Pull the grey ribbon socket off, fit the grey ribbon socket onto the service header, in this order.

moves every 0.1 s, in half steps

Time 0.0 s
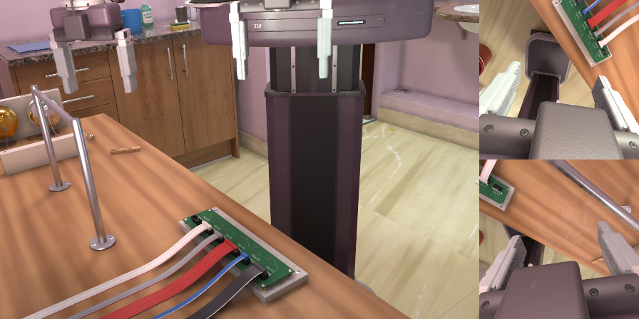C525 R441550429500600500401500517094e465434459 L513539396500600500401500517094e548438436

R502498501 L502498501500500500460
L496504503500504500460
L487516502500508500460
L476532502500516500466
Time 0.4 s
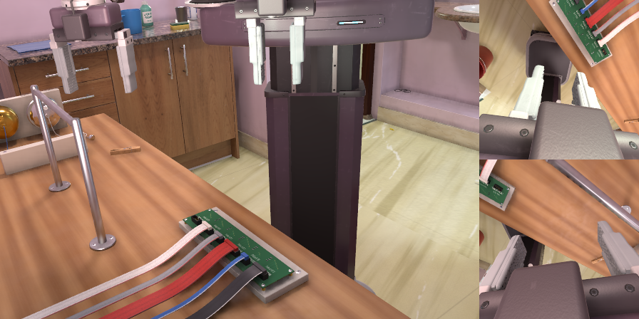C525 R441550429500600500401500517094e465434459 L512541396500600500402500520039e547439435

L461546504499524502500
L452558503499528502500
L448566503499532502500
R503498502 L448570503500534500500
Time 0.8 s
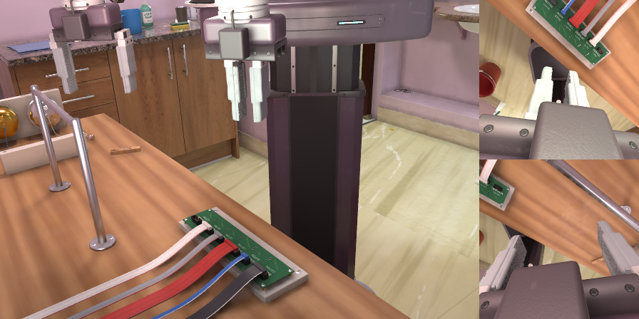C525 R441550429500600500401500517094e465434459 L500555396501600500409501542020e538449431

L450570504499532502500
L454572504499532502500
L457576503499534502500
L464580503499534502500
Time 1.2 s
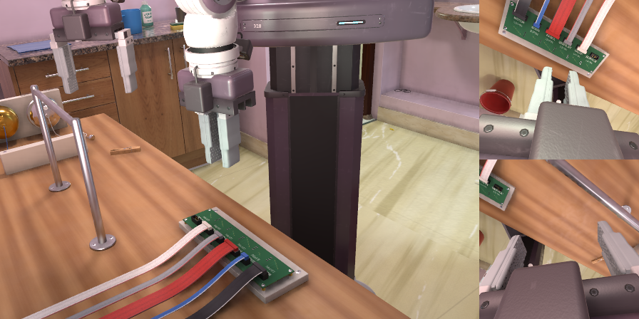C525 R441550429500600500401500517094e465434459 L490571396501600500422501563020e528463428

L474582501501534503500
L484580500500532504500
L492572502498528503500
L498554503499520502500
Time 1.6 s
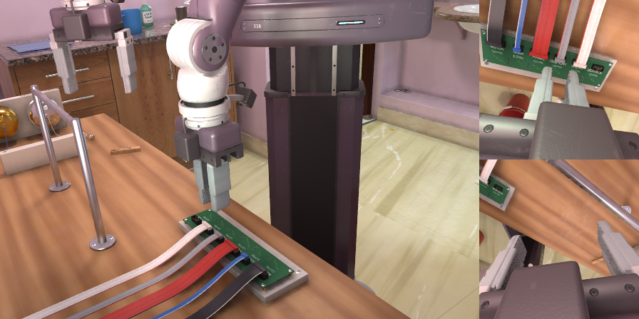C525 R441550429500600500401500517094e465434459 L487588396501600501438500578020e523478426

L501534503499514502500
L502518501499508502500
hold
hold
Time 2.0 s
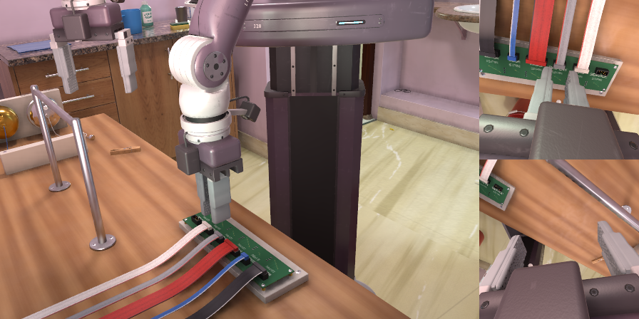C525 R441550429500600500401500517094e465434459 L487592396500600500442500581020e522483425

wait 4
L503496502
hold
hold
L503500502
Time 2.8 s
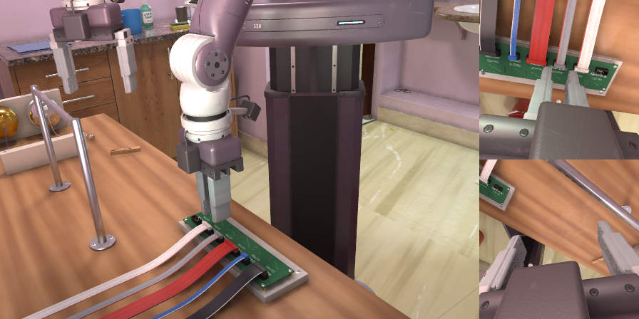C525 R441550429500600500401500517094e465434459 L487591396500600500442500581020e522482425

L503512504
L501524503
L501530503499502502500
L501530503
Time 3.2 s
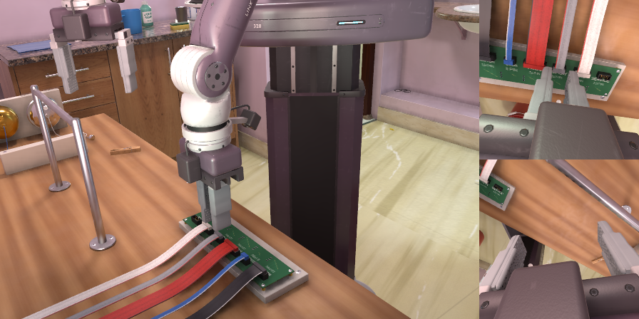C525 R441550429500600500401500517094e465434459 L487595396500600500442500581020e522486425

L501522503
L502514501
L503510502
L503506502
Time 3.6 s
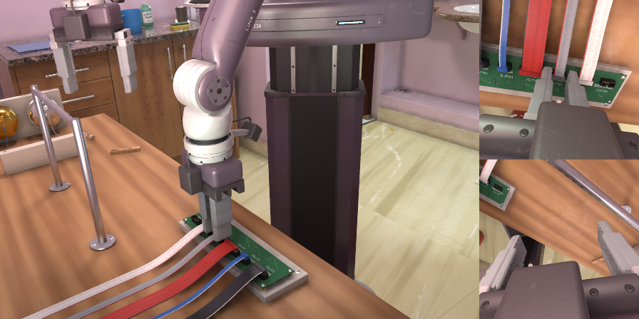C525 R441550429500600500401500517094e465434459 L487600397499600500442500582020e521490425

L502502501
hold
hold
hold
L502498501498500499480
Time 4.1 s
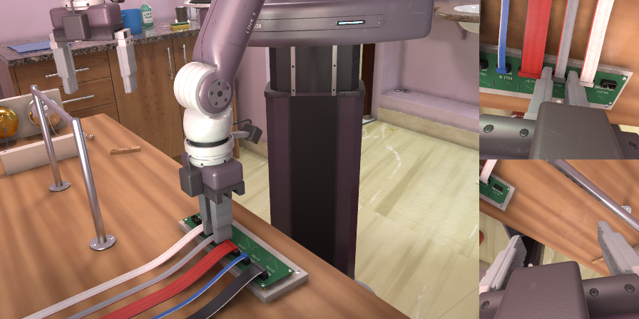C525 R441550429500600500401500517094e465434459 L487601396499600500442500582020e521490425

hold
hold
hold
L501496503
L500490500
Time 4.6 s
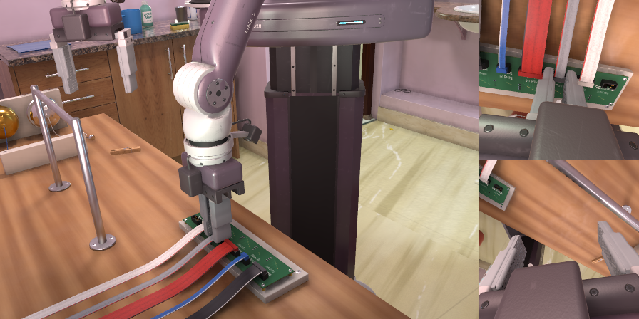C525 R441550429500600500401500517094e465434459 L487601396500600499442501582016e521490425

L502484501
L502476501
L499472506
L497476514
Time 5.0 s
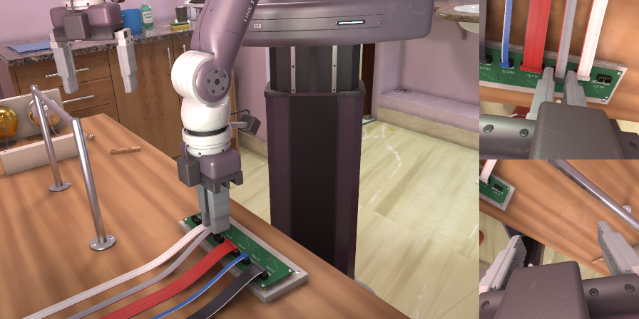C525 R441549429500600500401500517094e465434459 L486596397500600499442501582016e521487426

L487480527
L476486544
L467496555
L466508557
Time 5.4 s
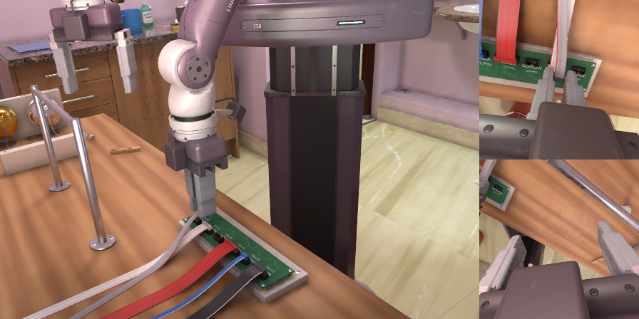C525 R441550429500600500401500517094e465434459 L481594405500600499442501582016e518484431

L476514544
L488518525
L497514510
L501506503
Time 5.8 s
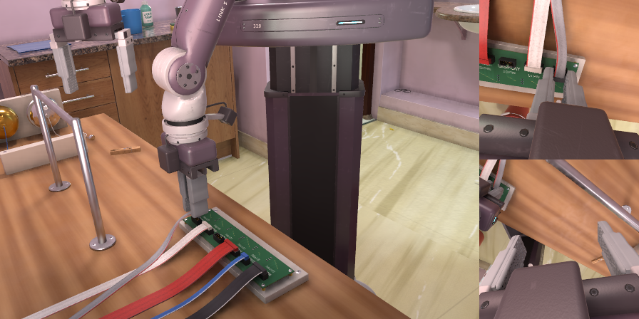C525 R441550429500600500401500517094e465434459 L477598411500600499442501582016e515487434

hold
hold
L499500502501500503500
L499502502
L502504501
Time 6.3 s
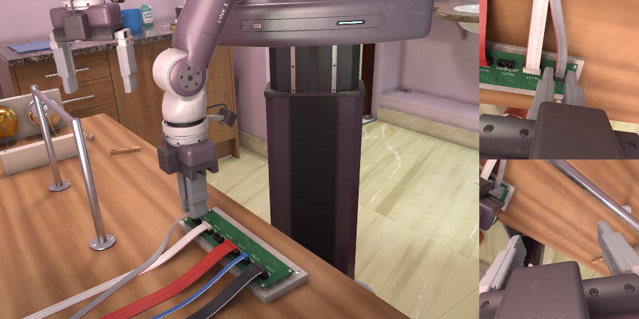C525 R441550429500600500401500517094e465434459 L477599411499600500442500582016e515488434

L502504501499500502500
hold
hold
L503504504
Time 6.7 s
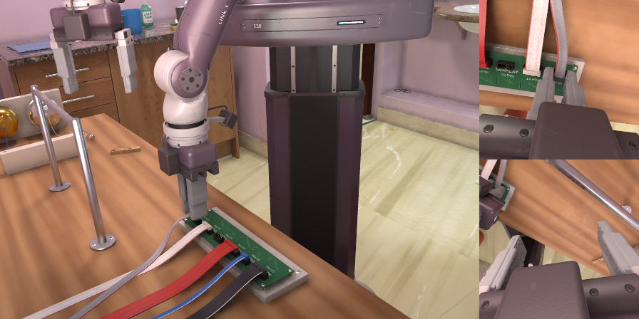C525 R441550429500600500401500517094e465434459 L477599411498600499442500582016e515488434

L503508504
L503512504
L504516505
L504518505
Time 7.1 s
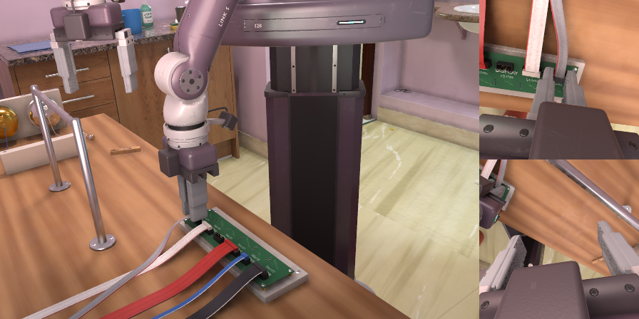C525 R441550429500600500401500517094e465434459 L476600411498600499442500582016e515489434

L507520504
hold
hold
L504508505
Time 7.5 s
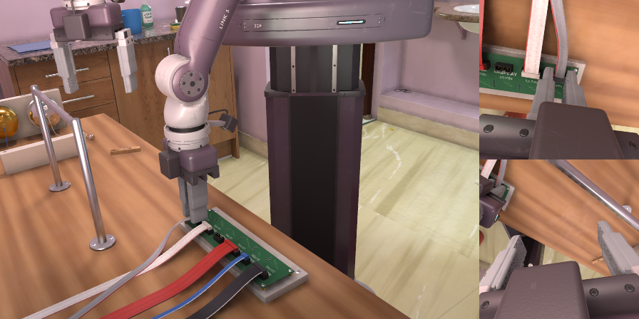C525 R441550429500600499401500517094e465434459 L476601411498600499442500582016e515490434

L503502504
L501498503
L501496503
hold
hold
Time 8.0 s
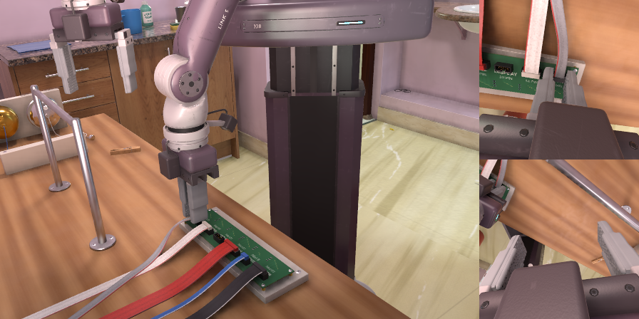C525 R441550429500600500401500517094e465434459 L476601411498600499442500582016e515490434

L501496503500500500510
L501496503500500500505
L502496501
hold
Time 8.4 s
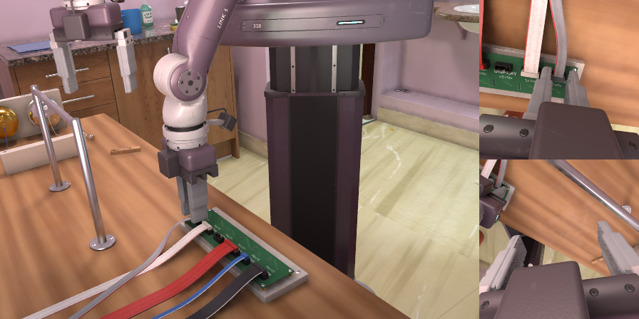C525 R441550429500600500401500517094e465434459 L476600411499600499442500582021e515489434

L502496501
L502492501
L502482501
L503472502
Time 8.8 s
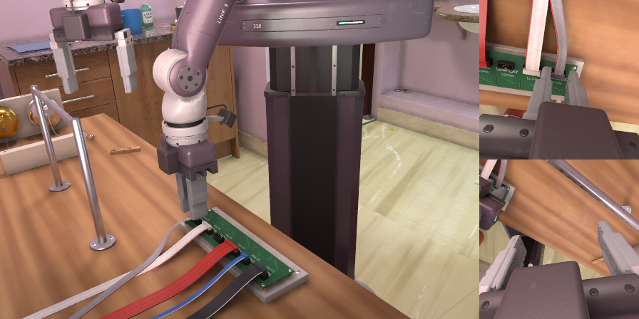C525 R441550429500600500401500517094e465434459 L476598411498600499442500582021e515488434

L506460501
L514448499
L524442498500500500540
L537442496500500500540
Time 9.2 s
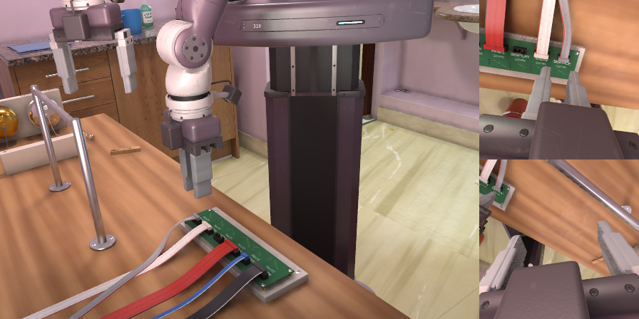C525 R441550429500600500401500517094e465434459 L480587410498600499442500582038e518478435

L545448493500500500540
L545460493501500498540
L535474495
hold
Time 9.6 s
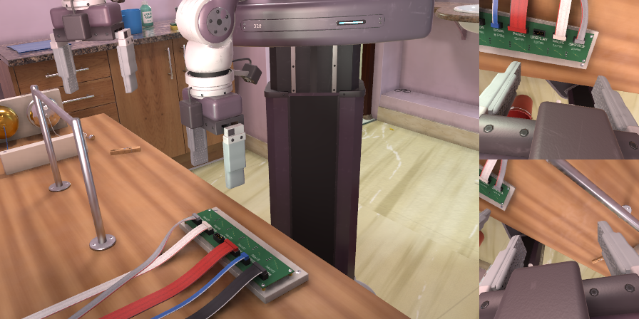C525 R441550429500600500401500517094e465434459 L488580409498600499442500582094e523468434

L506496501
hold
hold
hold
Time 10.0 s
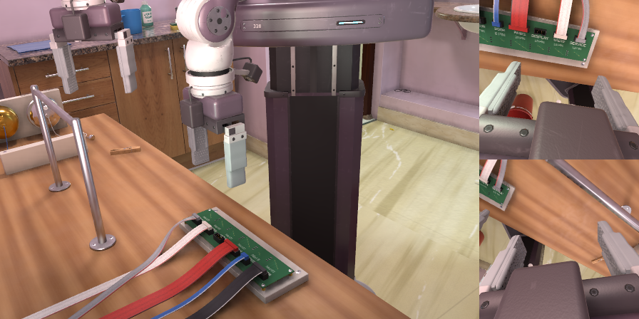C525 R441550429500600500401500517094e465434459 L488580409499600499442500582094e523467434

hold
hold
hold
hold
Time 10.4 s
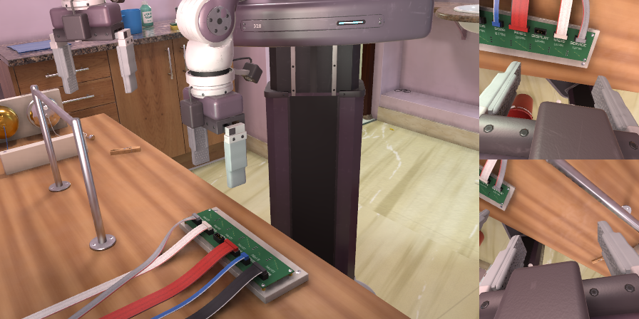C525 R441550429500600500401500517094e465434459 L488580409499600499442500582094e523467434

hold
hold
hold
hold
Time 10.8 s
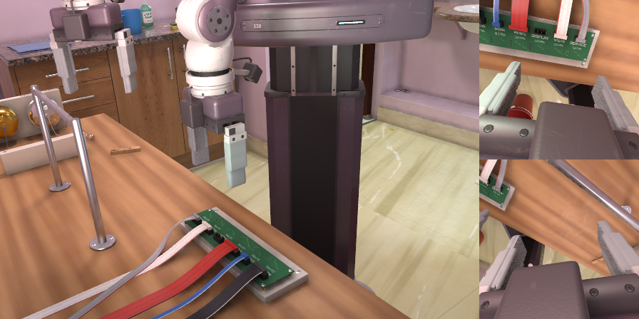C525 R441550429500600500401500517094e465434459 L488580409499600499442500582094e523467434

done
